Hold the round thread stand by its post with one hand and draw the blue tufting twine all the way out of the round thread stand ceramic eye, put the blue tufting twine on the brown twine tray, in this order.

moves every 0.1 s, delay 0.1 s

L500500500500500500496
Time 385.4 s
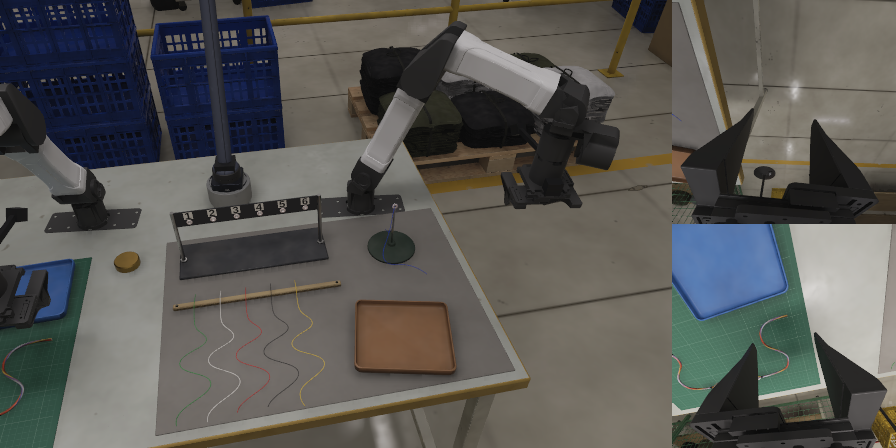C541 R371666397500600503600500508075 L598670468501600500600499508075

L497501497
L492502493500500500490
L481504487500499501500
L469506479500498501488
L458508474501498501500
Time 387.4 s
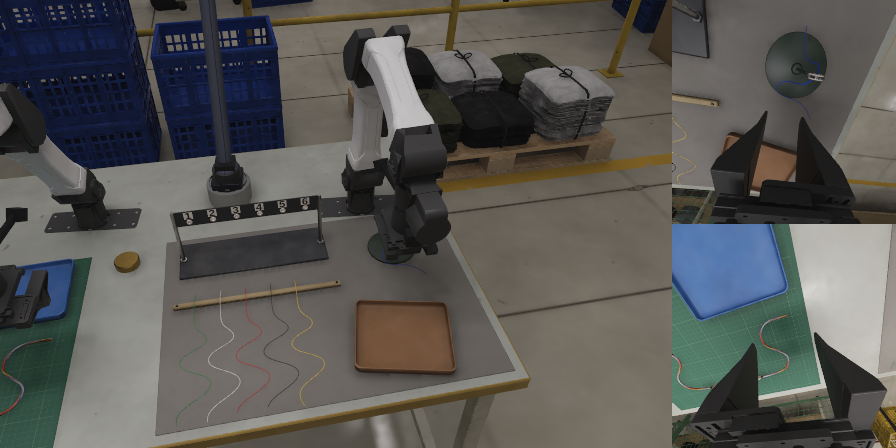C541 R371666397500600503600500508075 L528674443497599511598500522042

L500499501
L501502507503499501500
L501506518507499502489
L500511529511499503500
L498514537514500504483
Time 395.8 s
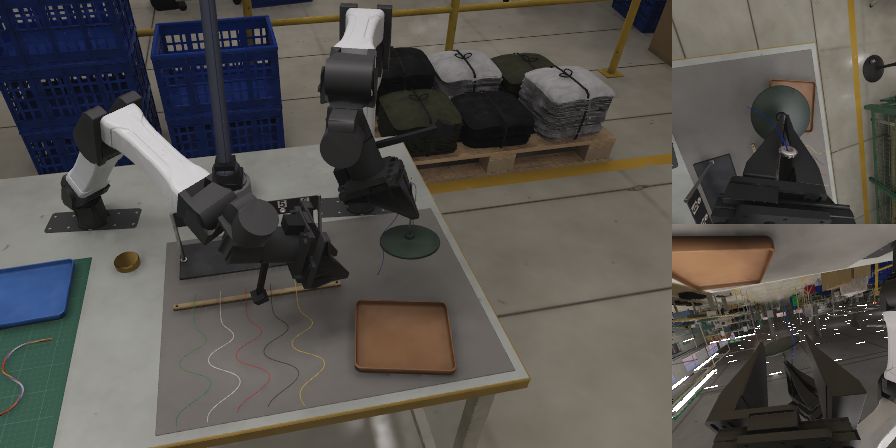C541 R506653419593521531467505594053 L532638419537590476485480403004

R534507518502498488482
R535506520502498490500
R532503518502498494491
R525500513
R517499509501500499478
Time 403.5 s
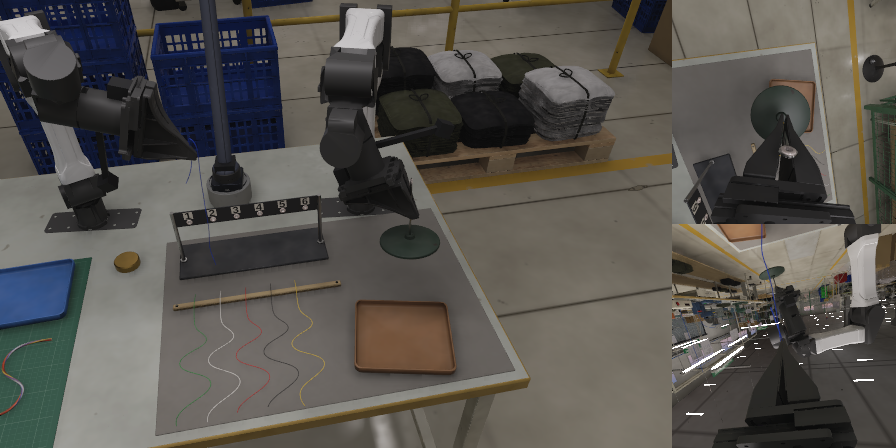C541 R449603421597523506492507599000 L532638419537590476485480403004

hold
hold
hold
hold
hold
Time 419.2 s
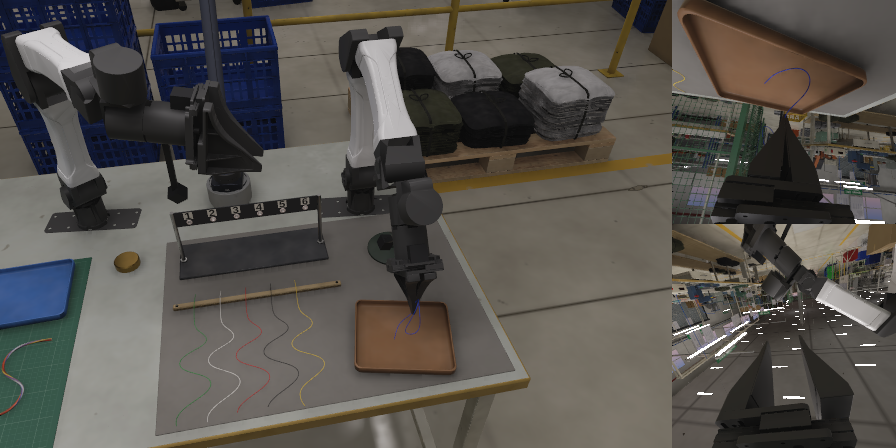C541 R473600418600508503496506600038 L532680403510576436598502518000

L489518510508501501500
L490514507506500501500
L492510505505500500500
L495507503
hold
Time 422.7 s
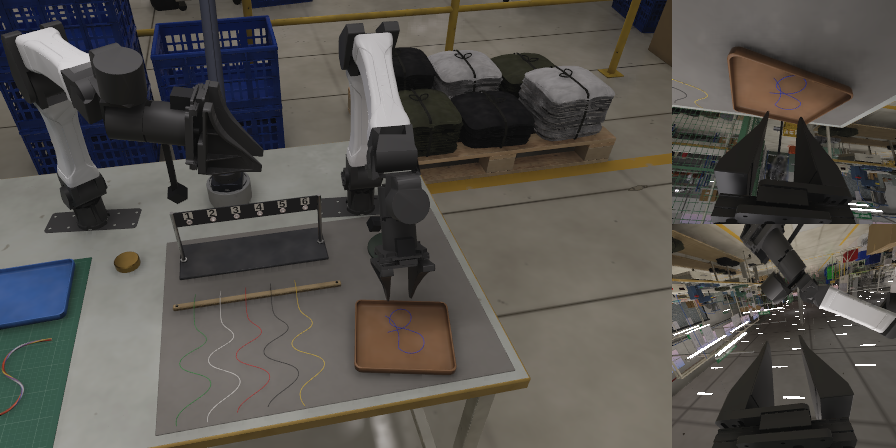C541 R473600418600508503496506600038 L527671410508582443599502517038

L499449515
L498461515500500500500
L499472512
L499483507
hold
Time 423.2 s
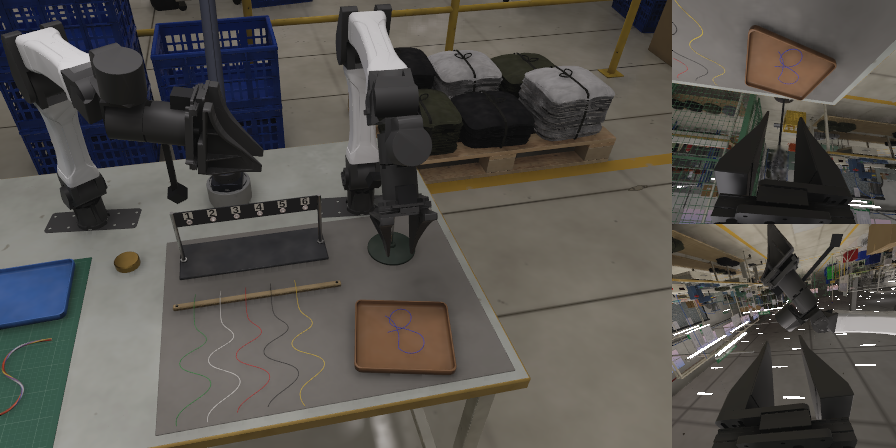C541 R473600418600508503496506600038 L526654416508582444599502517038

hold
hold
hold
hold
hold
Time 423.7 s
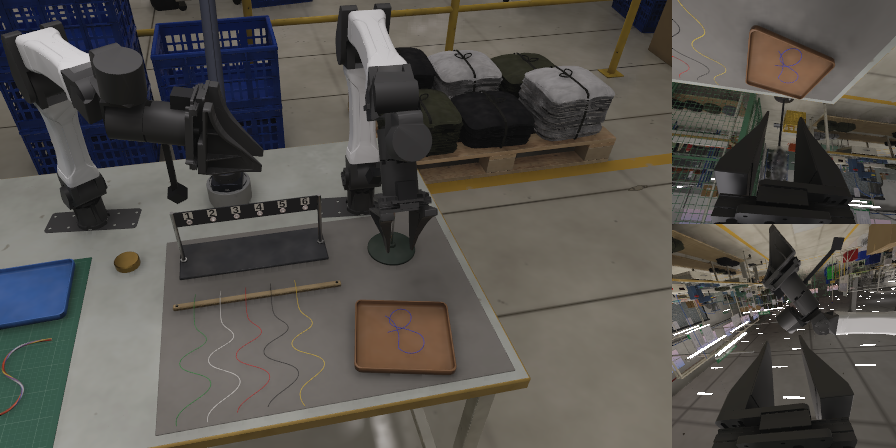C541 R473600418600508503496506600038 L526653416508582444599502517038

hold
hold
hold
hold
hold
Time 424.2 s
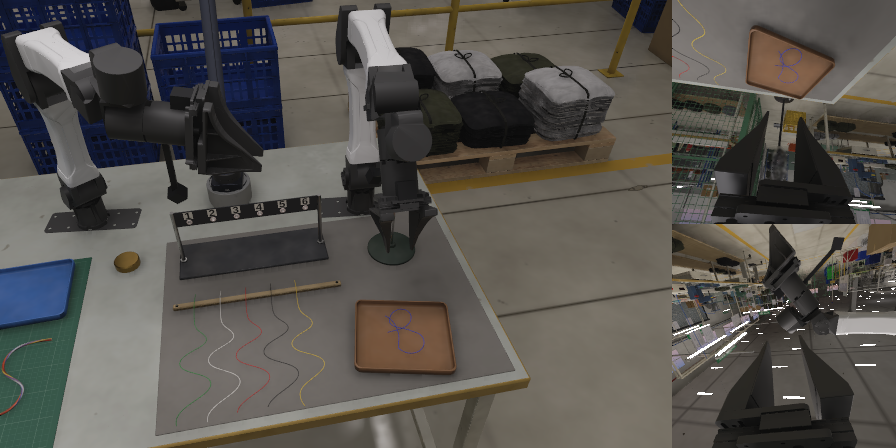C541 R473600418600508503496506600038 L526653416508582444599502517038

done
